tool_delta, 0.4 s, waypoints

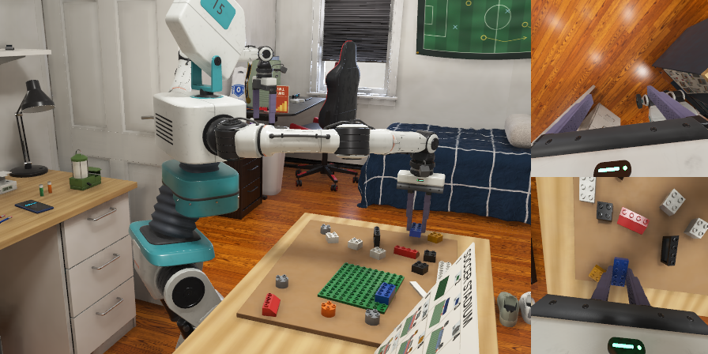R 458 554 1399, 1 100 0, -93 1 36, 30. L -2 344 2072, 0 100 0, 47 0 -88, 128. Base. Camera 610, 0 28 96, 100 -1 0

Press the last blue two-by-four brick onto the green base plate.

R649511480499500507470 L500501499500500500500 B500500500
